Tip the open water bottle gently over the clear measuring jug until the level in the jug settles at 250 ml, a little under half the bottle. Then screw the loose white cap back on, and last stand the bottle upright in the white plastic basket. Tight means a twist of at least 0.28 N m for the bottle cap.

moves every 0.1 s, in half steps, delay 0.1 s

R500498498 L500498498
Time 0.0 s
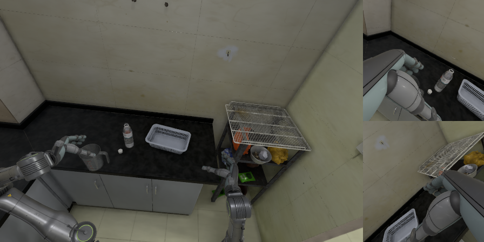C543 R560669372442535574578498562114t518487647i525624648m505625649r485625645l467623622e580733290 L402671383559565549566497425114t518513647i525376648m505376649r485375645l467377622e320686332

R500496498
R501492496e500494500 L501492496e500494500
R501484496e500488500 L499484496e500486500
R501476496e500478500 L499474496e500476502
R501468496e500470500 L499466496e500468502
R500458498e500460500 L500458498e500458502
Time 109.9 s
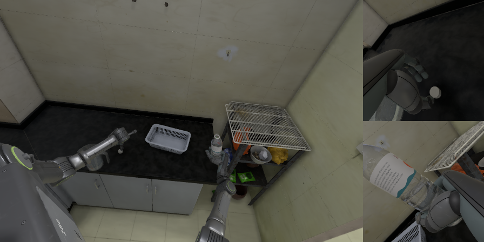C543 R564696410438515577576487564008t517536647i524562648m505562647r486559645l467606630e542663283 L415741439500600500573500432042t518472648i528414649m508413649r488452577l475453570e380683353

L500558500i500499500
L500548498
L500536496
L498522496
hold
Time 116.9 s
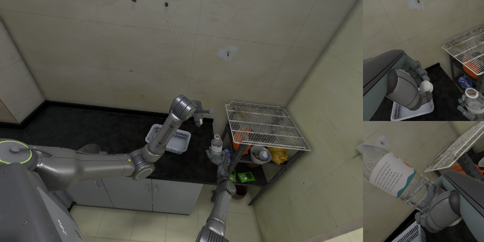C543 R564696410438515577576487564008t518536647i525563648m505562647r486559645l467606630e541663282 L539636408531594511487516402021t518464647i528425649m507426649r488449567l474450560e471660355

L618494444492526517500
L596524455492522517500
L568540468492516515500
L541548481495510509500
L521540491
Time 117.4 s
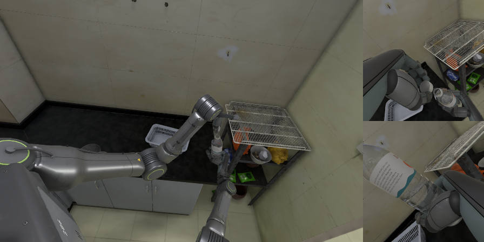C543 R564696410438515577576487564008t518536647i525563648m505562647r486559645l467606630e541663282 L559638399521598502471508405021t518464647i528425649m507426649r488449567l474450560e485649349

hold
hold
hold
hold
hold
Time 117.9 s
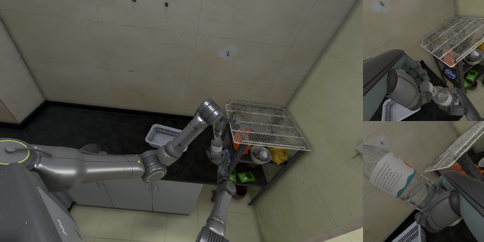C543 R564696410438515577576487564008t518536647i525563648m505562647r486559645l467606630e541663282 L560642398520598501470508405021t518464647i528425649m507426649r488449567l474450560e485650347

hold
hold
L496500498
L494500497
hold
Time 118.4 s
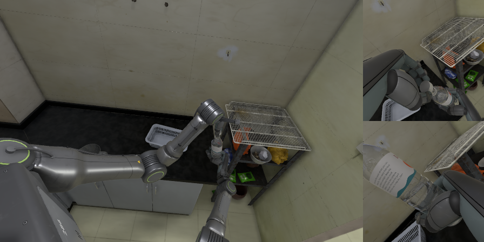C543 R564696410438515577576487564008t518536647i525563648m505562647r486559645l467606630e541663282 L560642398520598501470508405021t518464647i528425649m507426649r488449567l474450560e484651347

hold
hold
hold
hold
hold
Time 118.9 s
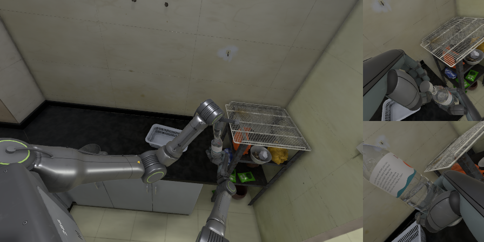C543 R564696410438515577576487564008t518536647i525563648m505562647r486559645l467606630e541663282 L560642398520598501470508405021t518464647i528425649m507426649r488449567l474450560e484651347

hold
hold
hold
hold
hold
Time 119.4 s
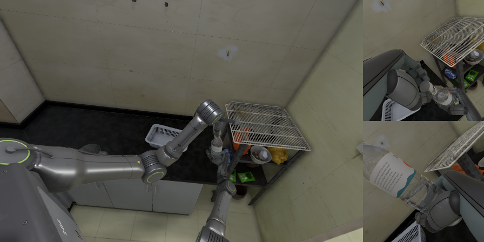C543 R564696410438515577576487564008t518536647i525563648m505562647r486559645l467606630e541663282 L560642398520598501470508405021t518464647i528425649m507426649r488449567l474450560e484651347

hold
hold
hold
hold
hold
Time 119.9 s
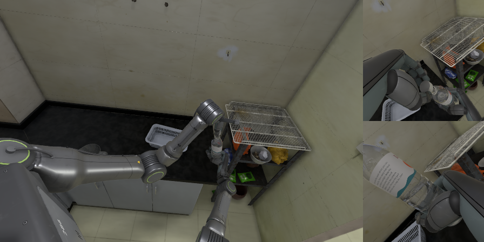C543 R564696410438515577576487564008t518536647i525563648m505562647r486559645l467606630e541663282 L560642398520598501470508405021t518464647i528425649m507426649r488449567l474450560e484651347

hold
hold
hold
hold
hold
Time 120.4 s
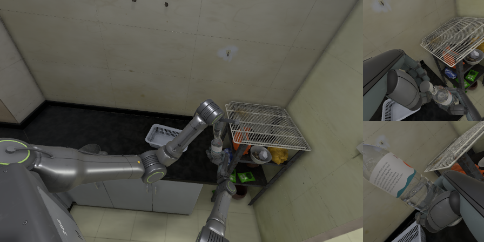C543 R564696410438515577576487564008t518536647i525563648m505562647r486559645l467606630e541663282 L560642398520598501470508405021t518464647i528425649m507426649r488449567l474450560e484651347

hold
hold
hold
hold
hold
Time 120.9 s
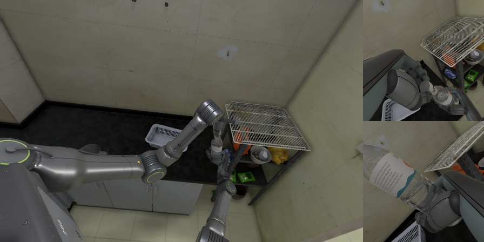C543 R564696410438515577576487564008t518536647i525563648m505562647r486559645l467606630e541663282 L560642398520598501470508405021t518464647i528425649m507426649r488449567l474450560e484651347

Lt502470489
hold
Rt503511498
hold
hold
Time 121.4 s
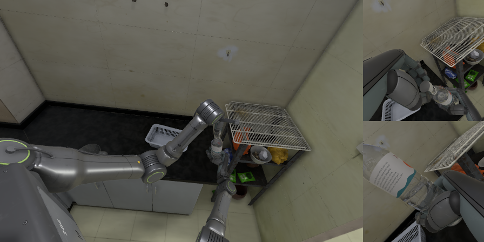C543 R564696410438515577576487564008t518536647i525563648m505562647r486559645l467606630e541663282 L560642398520598501470508405021t518464647i528425649m507426649r488449567l474450560e484651347

hold
hold
hold
hold
hold
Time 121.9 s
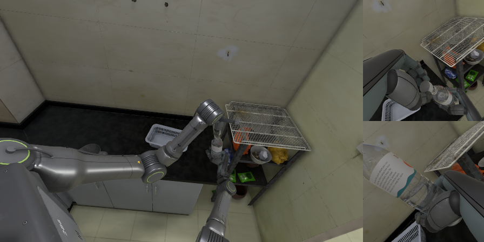C543 R564696410438515577576487564008t518536647i525563648m505562647r486559645l467606630e541663282 L560642398520598501470508405021t518464647i528425649m507426649r488449567l474450560e484651347

hold
hold
hold
hold
hold
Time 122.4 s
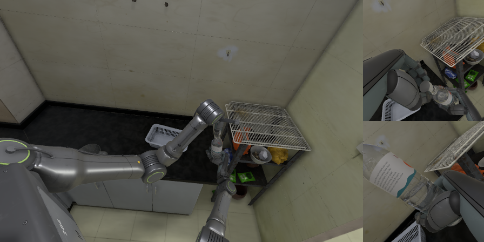C543 R564696410438515577576487564008t518536647i525563648m505562647r486559645l467606630e541663282 L560642398520598501470508405021t518464647i528425649m507426649r488449567l474450560e484651347

hold
hold
hold
hold
hold
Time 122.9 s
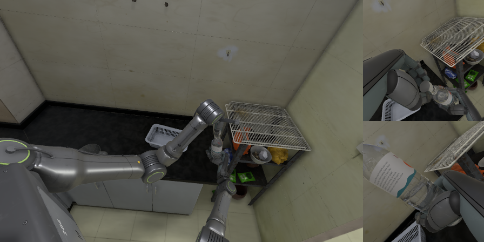C543 R564696410438515577576487564008t518536647i525563648m505562647r486559645l467606630e541663282 L560642398520598501470508405021t518464647i528425649m507426649r488449567l474450560e484651347

hold
hold
hold
hold
hold
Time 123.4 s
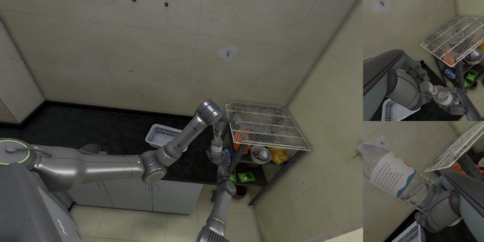C543 R564696410438515577576487564008t518536647i525563648m505562647r486559645l467606630e541663282 L560642398520598501470508405021t518464647i528425649m507426649r488449567l474450560e484651347

hold
hold
hold
hold
hold
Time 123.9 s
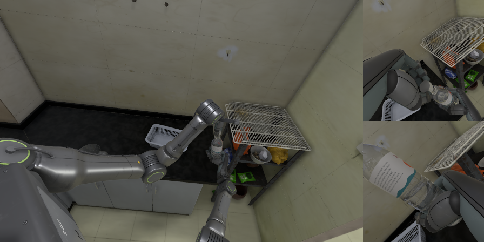C543 R564696410438515577576487564008t518536647i525563648m505562647r486559645l467606630e541663282 L560642398520598501470508405021t518464647i528425649m507426649r488449567l474450560e484651347

hold
hold
hold
hold
hold
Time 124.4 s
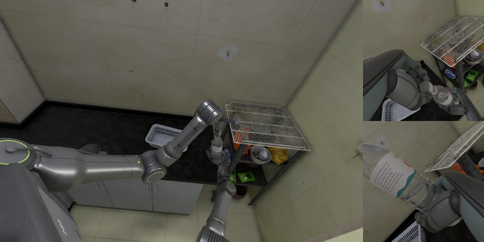C543 R564696410438515577576487564008t518536647i525563648m505562647r486559645l467606630e541663282 L560642398520598501470508405021t518464647i528425649m507426649r488449567l474450560e484651347

hold
hold
hold
hold
hold
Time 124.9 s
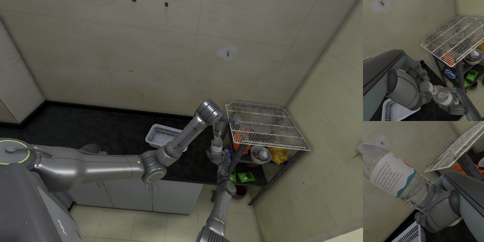C543 R564696410438515577576487564008t518536647i525563648m505562647r486559645l467606630e541663282 L560642398520598501470508405021t518464647i528425649m507426649r488449567l474450560e484651347

hold
hold
Rt502511497i499495499
hold
hold
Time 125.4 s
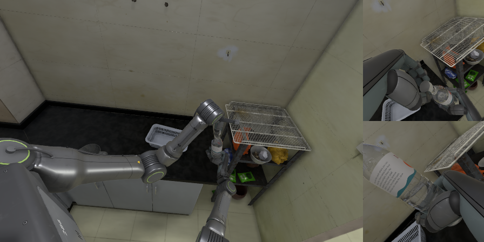C543 R564696410438515577576487564009t518537646i525564649m505562647r486559645l467606630e541663282 L560642398520598501470508405021t518464647i528425649m507426649r488449567l474450560e484651347

hold
hold
hold
hold
hold
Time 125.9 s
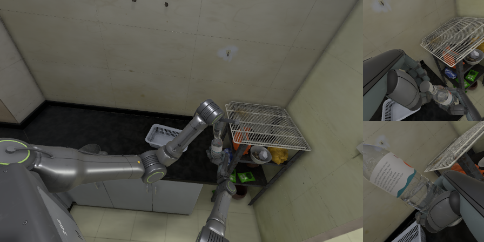C543 R564696410438515577576487564009t518537646i524565649m505562647r486559645l467606630e541663282 L560642398520598501470508405021t518464647i528425649m507426649r488449567l474450560e484651347

Rt502509498i500492497
hold
hold
hold
hold
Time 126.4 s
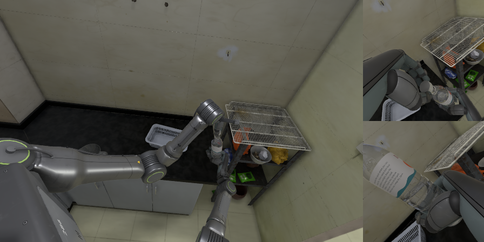C543 R564696410438515577576487564008t518537646i525563648m505562647r486559645l467606630e541663282 L560642398520598501470508405021t518464647i528425649m507426649r488449567l474450560e484651347

hold
hold
hold
hold
hold
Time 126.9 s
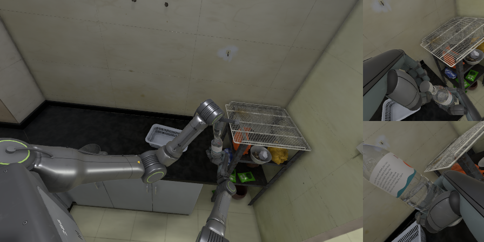C543 R564696410438515577576487564008t518537646i525563648m505562647r486559645l467606630e541663282 L560642398520598501470508405021t518464647i528425649m507426649r488449567l474450560e484651347

Lt504471489i497519493
hold
L500500500
L500506500
L502512502
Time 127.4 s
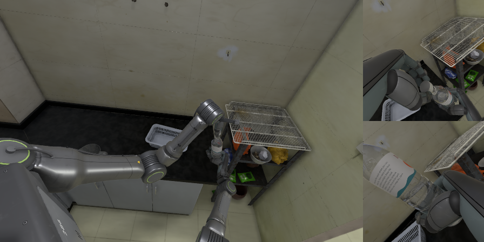C543 R564696410438515577576487564008t518537646i525563648m505562647r486559645l467606630e541663282 L560642399520598501470508405021t519464648i528425649m507426648r488449567l474450560e484651347

L502518502
L502516502
hold
hold
L500500498
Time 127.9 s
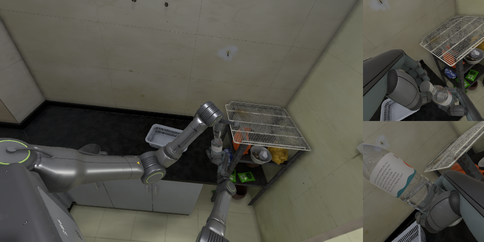C543 R564696410438515577576487564008t518537646i525563648m505562647r486559645l467606630e541663282 L561645399520598501470508405021t519464648i528425649m507426648r488449567l474450560e484652347

hold
Lt502470489m500513494
L498498498
hold
hold
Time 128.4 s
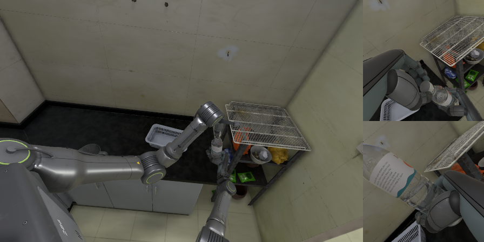C543 R564696410438515577576487564008t518537646i525563648m505562647r486559645l467606630e541663282 L561645399520598501470508405021t518464648i528425649m508426648r488449567l474450560e484652347

hold
hold
hold
hold
hold
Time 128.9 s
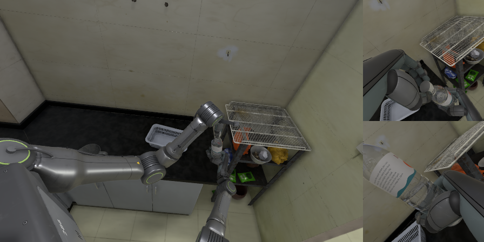C543 R564696410438515577576487564008t518537646i525563648m505562647r486559645l467606630e541663282 L561645399520598501470508405021t518464648i528425649m508426648r488449567l474450560e484652347

hold
hold
hold
hold
hold
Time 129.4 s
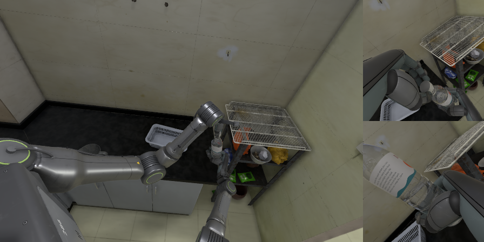C543 R564696410438515577576487564008t518537646i525563648m505562647r486559645l467606630e541663282 L561645399520598501470508405021t518464648i528425649m508426648r488449567l474450560e484652347

hold
hold
hold
hold
hold
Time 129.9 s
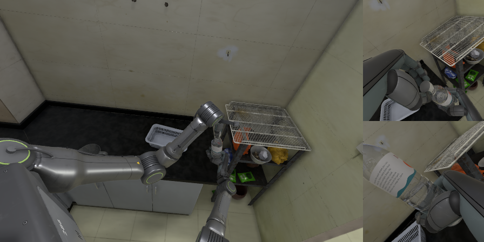C543 R564696410438515577576487564008t518537646i525563648m505562647r486559645l467606630e541663282 L561645399520598501470508405021t518464648i528425649m508426648r488449567l474450560e484652347

hold
hold
hold
hold
hold
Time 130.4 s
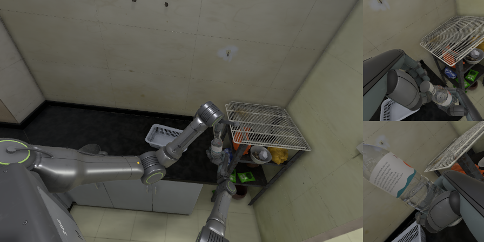C543 R564696410438515577576487564008t518537646i525563648m505562647r486559645l467606630e541663282 L561645399520598501470508405021t518464648i528425649m508426648r488449567l474450560e484652347

hold
hold
hold
hold
hold
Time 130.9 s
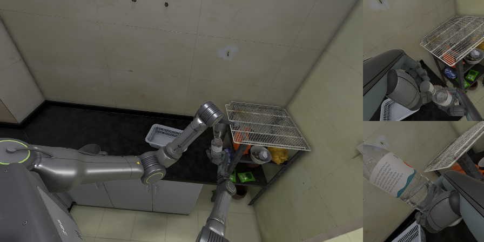C543 R564696410438515577576487564008t518537646i525563648m505562647r486559645l467606630e541663282 L561645399520598501470508405021t518464648i528425649m508426648r488449567l474450560e484652347

hold
hold
hold
hold
hold
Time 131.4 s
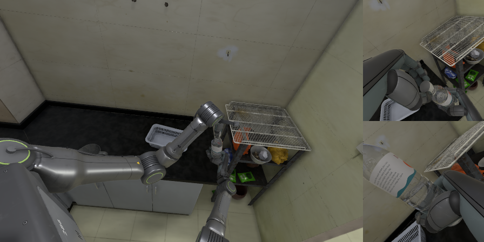C543 R564696410438515577576487564008t518537646i525563648m505562647r486559645l467606630e541663282 L561645399520598501470508405021t518464648i528425649m508426648r488449567l474450560e484652347

hold
hold
hold
hold
hold
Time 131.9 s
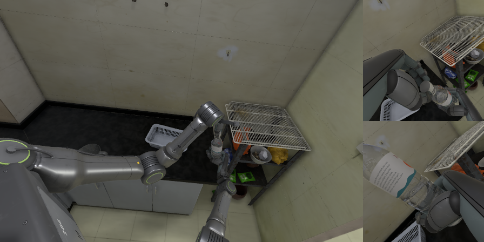C543 R564696410438515577576487564008t518537646i525563648m505562647r486559645l467606630e541663282 L561645399520598501470508405021t518464648i528425649m508426648r488449567l474450560e484652347

hold
hold
hold
hold
hold
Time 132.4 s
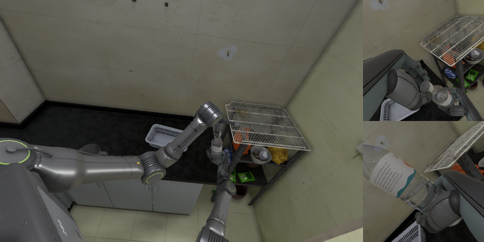C543 R564696410438515577576487564008t518537646i525563648m505562647r486559645l467606630e541663282 L561645399520598501470508405021t518464648i528425649m508426648r488449567l474450560e484652347

hold
hold
L498502498t501471489
L498506498
L500510498
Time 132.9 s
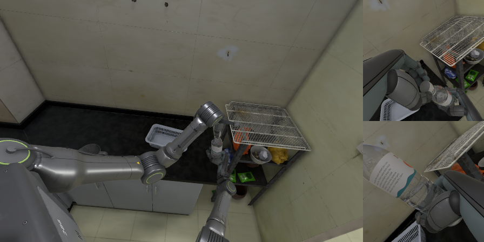C543 R564696410438515577576487564008t518537646i525563648m505562647r486559645l467606630e541663282 L561645399520598501470508405021t517464647i528425649m508426649r488449567l474450560e484652347

L500510498
L500508498
hold
hold
hold
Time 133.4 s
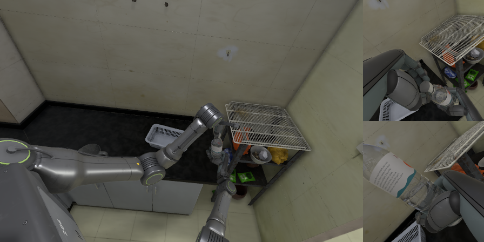C543 R564696410438515577576487564008t518537646i525563648m505562647r486559645l467606630e541663282 L561647399520598501470508405021t517464647i528425649m508426649r488449567l474450560e483653346

Lt504470489
hold
hold
L498500498
L498502498
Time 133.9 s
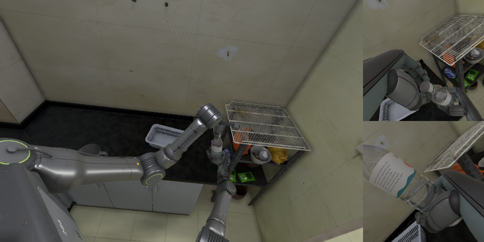C543 R564696410438515577576487564008t518537646i525563648m505562647r486559645l467606630e541663282 L561647399520598501470508405021t517464647i528425649m508426649r488449567l474450560e483653346

Rt501509499i500493498 L500506498
L500508498
hold
L498504498
hold
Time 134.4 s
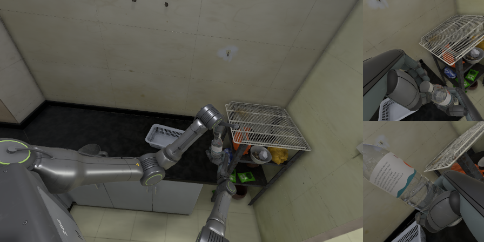C543 R564696410438515577576487564009t517536647i526564649m505562647r486559645l467606630e541663282 L562648399521598502470508405021t517464648i528425649m508426648r488449567l474450560e483653346

hold
hold
L498502498502510500500
L498502498504524500500
L498502498510546501500
